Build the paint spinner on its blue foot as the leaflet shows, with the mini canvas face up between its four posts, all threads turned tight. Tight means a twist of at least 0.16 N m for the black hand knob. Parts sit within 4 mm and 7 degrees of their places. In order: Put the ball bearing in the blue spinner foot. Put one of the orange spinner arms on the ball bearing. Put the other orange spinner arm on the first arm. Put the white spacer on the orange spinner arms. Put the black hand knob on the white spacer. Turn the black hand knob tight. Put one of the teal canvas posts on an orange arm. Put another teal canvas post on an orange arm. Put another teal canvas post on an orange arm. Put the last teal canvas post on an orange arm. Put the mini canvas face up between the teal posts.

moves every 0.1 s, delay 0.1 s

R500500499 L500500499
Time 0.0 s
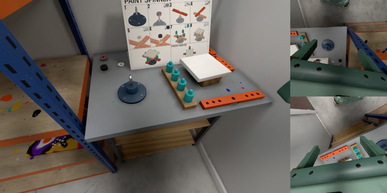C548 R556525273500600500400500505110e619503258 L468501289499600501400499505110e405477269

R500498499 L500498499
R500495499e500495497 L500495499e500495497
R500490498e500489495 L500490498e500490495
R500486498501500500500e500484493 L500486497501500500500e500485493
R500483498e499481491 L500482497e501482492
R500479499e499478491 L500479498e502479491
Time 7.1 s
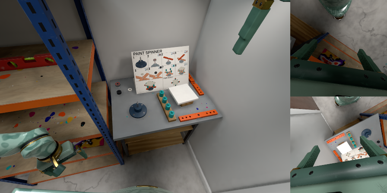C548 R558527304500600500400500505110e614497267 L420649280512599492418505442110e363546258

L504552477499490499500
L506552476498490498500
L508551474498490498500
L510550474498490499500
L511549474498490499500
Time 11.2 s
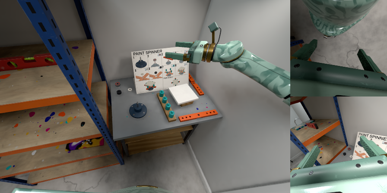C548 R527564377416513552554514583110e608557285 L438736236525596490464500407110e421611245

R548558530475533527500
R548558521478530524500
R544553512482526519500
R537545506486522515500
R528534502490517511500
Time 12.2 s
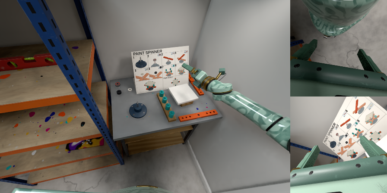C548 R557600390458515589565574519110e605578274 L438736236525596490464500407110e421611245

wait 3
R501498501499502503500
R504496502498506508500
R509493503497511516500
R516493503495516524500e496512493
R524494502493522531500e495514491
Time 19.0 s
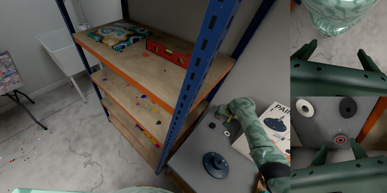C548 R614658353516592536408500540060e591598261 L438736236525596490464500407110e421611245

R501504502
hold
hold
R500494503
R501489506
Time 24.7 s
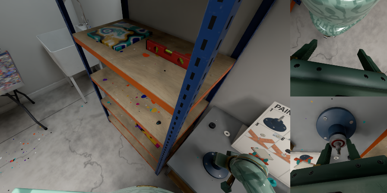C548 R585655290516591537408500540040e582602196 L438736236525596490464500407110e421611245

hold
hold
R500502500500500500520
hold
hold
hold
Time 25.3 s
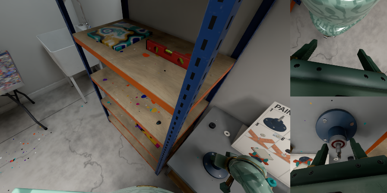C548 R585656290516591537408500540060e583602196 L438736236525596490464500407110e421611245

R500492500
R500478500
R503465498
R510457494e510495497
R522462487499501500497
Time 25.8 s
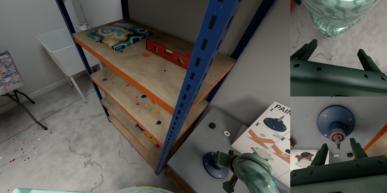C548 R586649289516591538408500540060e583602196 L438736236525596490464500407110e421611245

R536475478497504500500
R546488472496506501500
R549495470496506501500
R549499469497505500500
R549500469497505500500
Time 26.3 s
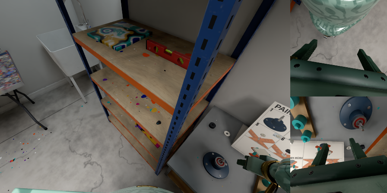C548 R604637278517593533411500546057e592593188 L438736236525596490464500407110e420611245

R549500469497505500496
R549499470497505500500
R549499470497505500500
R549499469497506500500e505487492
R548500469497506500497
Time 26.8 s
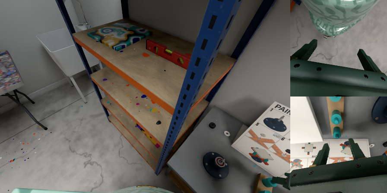C548 R629637262519595526415502553053e597581179 L438736236525596490464500407110e420611245

R548500469497505500500
R548499470497505500500e508492500
R548499470496505500500e504503506
R548500470496505500497e505505509
R547500469497505500500e511500509
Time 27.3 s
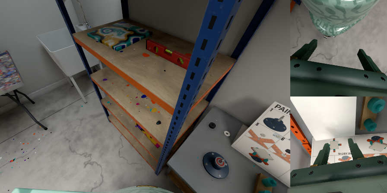C548 R655637247520596520421504561050e600578178 L438736236525596490464500407110e421611245

R547500469497506500500e516494509
R548500469497506500500e519493512
R547504470496506500497e520494517
R545513472496506500500
R538525476496505500500
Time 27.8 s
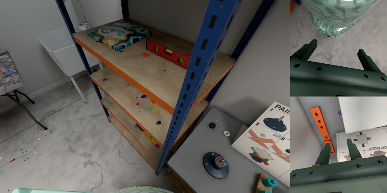C548 R680638231520597513427506568044e608576184 L438736236525596490464500407110e421611245

R527537482
R515540489
R506535495
R502524499
R500511501
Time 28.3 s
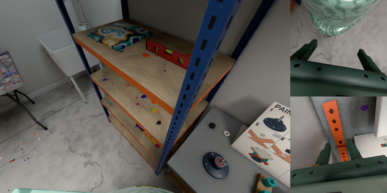C548 R692655223520598509430508571044e615579198 L438736236525596490464500407110e421611245

hold
R499500500
hold
R501506500
R504516502
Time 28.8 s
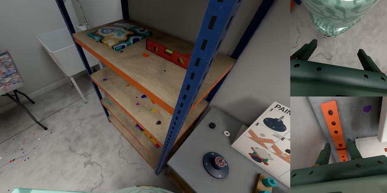C548 R692658223521597509430509571044e615580199 L438736236525596490464500407110e421611245

R506523503
R506523503
R504516502
R501507501
hold
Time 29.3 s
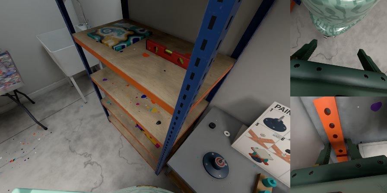C548 R695667224521597509430509571044e619581211 L438736236525596490464500407110e421611245

hold
R500500500500500500460
R500500500500500500460
R500500500500500500490
R500500500500500500490
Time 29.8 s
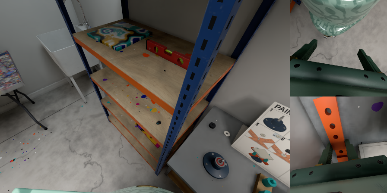C548 R695668224521597508430509571034e619581212 L438736236525596490464500407110e421611245

R500493499500500500490
R499480499
R494467493
R484460485
R474465475
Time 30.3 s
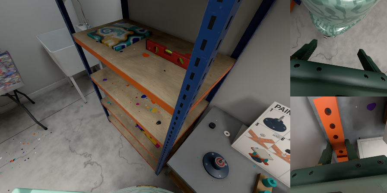C548 R693659222521597508430509571034e616581203 L438736236525596490464500407110e421611245

R467477468
R462489463
R460495461
R457497469500498500500e457501466
R453497484500495500500e453510476
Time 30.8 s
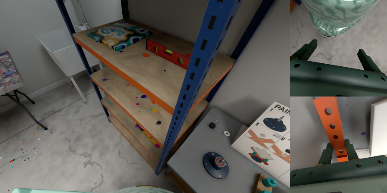C548 R675650205521597508430509571034e600577178 L438736236525596490464500407110e421611245

R452496503500488501500e457511484
R454495522500480501500e465511492
R458495535500476501500e474512499
R461494542501477501500e482510501
R462494544501478501500
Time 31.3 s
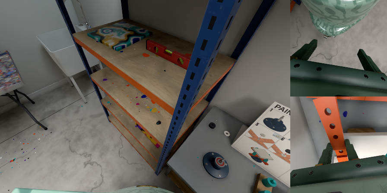C548 R654648211519597513414510551034e580582170 L438736236525596490464500407110e421611245

R463494544501478501500
R463494544500477501500
R463493544500477501500
R462493543501477501500e504504505
R462494543501478501500e506506508
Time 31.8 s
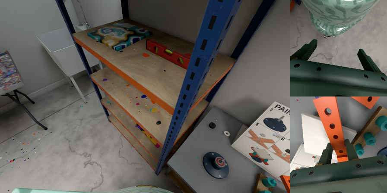C548 R633644235511598519401509510034e578583170 L438736236525596490464500407110e421611245

R462494544501478501500e511507510
R463493544501477501500e516507513
R463493543500477501500
R463493543500478501500
R462493543501478501500
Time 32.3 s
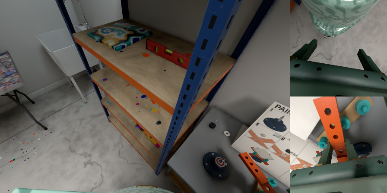C548 R615641254503598522404509474034e584587175 L438736236525596490464500407110e421611245

R462493543501478501500
R463494542501476500500
R465496541500474501500
R470500534500479501500
R479507524501489501500
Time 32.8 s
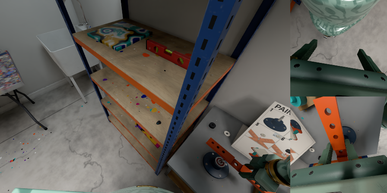C548 R594638277493598521425509434034e599591191 L438736236525596490464500407110e421611245

R487509514
hold
hold
R500499500500500500500
hold
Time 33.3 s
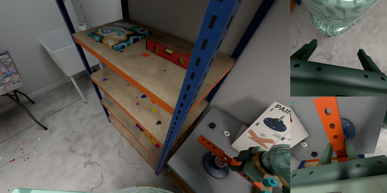C548 R590641282491597521429509430034e600594198 L438736236525596490464500407110e421611245

hold
R500501500
R500504499
R500510499
R500515499
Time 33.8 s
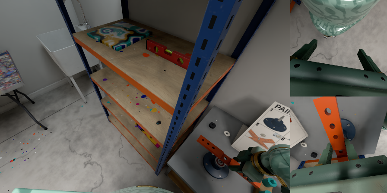C548 R590642282492597521429509430034e600594198 L438736236525596490464500407110e421611245

R500518500
R500518500
R499517499
R499516500e490505499
R499509500e493504500
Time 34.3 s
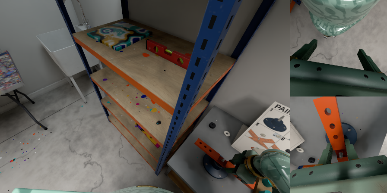C548 R590651282492597521429509430034e596596198 L438736236525596490464500407110e421611245

R500503500
hold
hold
R500502500500500500516
hold
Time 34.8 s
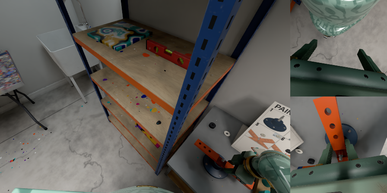C548 R590653282491597521429509430034e595597198 L438736236525596490464500407110e421611245

hold
hold
R500491500
R500478500
R504473490499500500500
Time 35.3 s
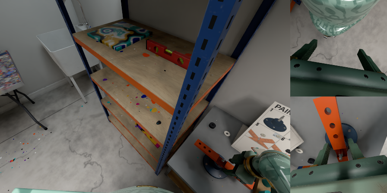C548 R590651282491597521429509430050e595597198 L438736236525596490464500407110e421611245

R511478472497500499500e508481477
R518488457496500499500e500477464
R521498449496500499500e492476459
R522505447496500498500e486476459
R521507447495500498500e484475461
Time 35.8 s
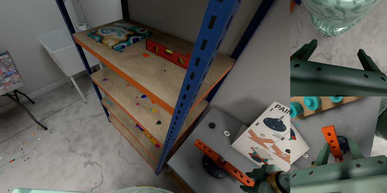C548 R596644267493598517429507430050e597588185 L438736236525596490464500407110e421611245

R521508446495500498500e482475466
R522508446495500498500e473483470
R522507447495501498500e460496477
R521507447495501498500e452506485
R521508447495500498500e451511492
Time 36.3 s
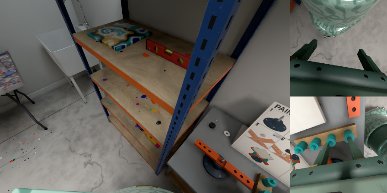C548 R609648238496600509429504430050e584578168 L438736236525596490464500407110e421611245

R521508447495500498500e454514499
R520509448495501499500e465512502
R519511449495501498500e475510504
R517515457496500498500e482510506
R511518470e490510508
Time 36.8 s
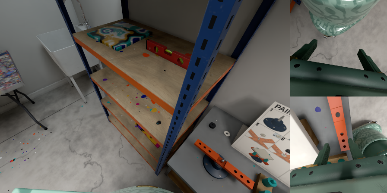C548 R620653211499600502428501430050e564583167 L438736236525596490464500407110e421611245

R506515484
R502508495
hold
R500500501499500500500
R500500500
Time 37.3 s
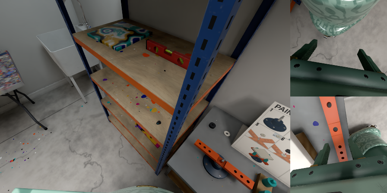C548 R622658205500600501429500430050e561586168 L438736236525596490464500407110e421611245

hold
R500506500
R500517501
R501524501
R501524501
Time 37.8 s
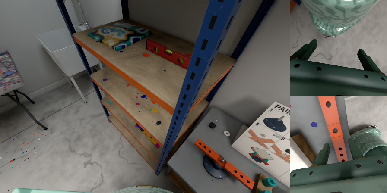C548 R622661205500600500428500430050e561587170 L438736236525596490464500407110e421611245

R501518501e498509509
hold
hold
hold
hold
R500500500500501500460
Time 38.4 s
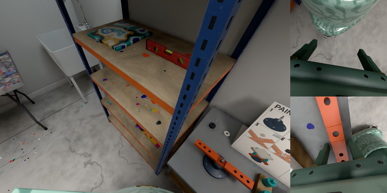C548 R622669205500600500429500430050e561591173 L438736236525596490464500407110e422611245

R500500500500501500460
R500500500500500500460
R500500500500499500490
R500498500500500500490
R500486500500500500490
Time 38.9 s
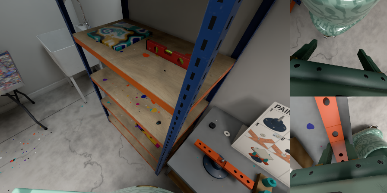C548 R622669205500600500428500430034e561591173 L438736236525596490464500407110e422611245

R499472502
R497460508
R495454516500502500500e504486488
R491458527500512500500
R488468537500522500500
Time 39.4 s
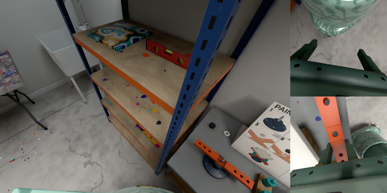C548 R621652210501600500426500432033e562585168 L438736237525596490464500407110e422611245

R485480546501527500500
R483489551501527500500e514517517
R481493553500527500500e514523523
R481494553500527500500
R482495553501526499500
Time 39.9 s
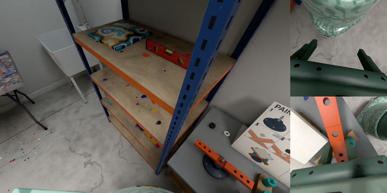C548 R612643233500600500403500474033e567591174 L438736236525596490464500407110e421611245

R482495552501526499500e517522533
R481495552501526500500e516523538
R481495553501526500500e519520540
R482495553501526500500e533509537
R482494553500527500500e546500536
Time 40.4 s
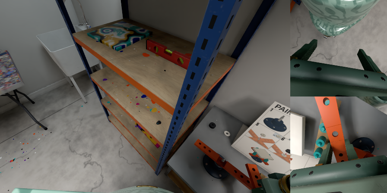C548 R602641260501600500402501520033e577602191 L438736236525596490464500407110e420611245

R481494552501527500500e548496540
R481495551501527500500e541496545
R482497547501528501500e533495545
R485499542501527501500e521497541
R488505531501517501500
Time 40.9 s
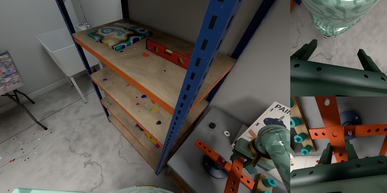C548 R593639286501600499423501564033e598601213 L438736236525596490464500407110e421611245

R492510521
R495508511
R498503504
hold
hold
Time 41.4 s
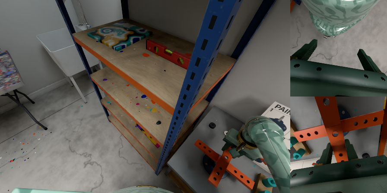C548 R590642294500600500430500571033e597602223 L438736236525596490464500407110e421611245

R500501498500501500500
R500504497
R500511498
R500519499
R500522499
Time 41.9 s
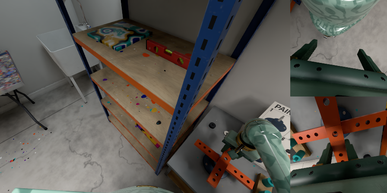C548 R590645293500600500430500572033e596603222 L438736236525596490464500407110e421611245

R499520499e489505496
R500512499
R499505499
hold
hold
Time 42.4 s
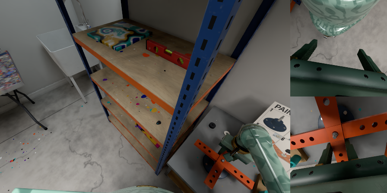C548 R590652293500600500430500572033e592605220 L438736236525596490464500407110e421611245

R499502499
R499505499
hold
hold
R499501499500500500517
hold
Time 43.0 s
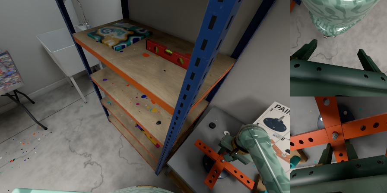C548 R590653293500600500430500572033e592605220 L438736236525596490464500407110e421611245

hold
hold
R500497500
R500484500
R501472503500501499500
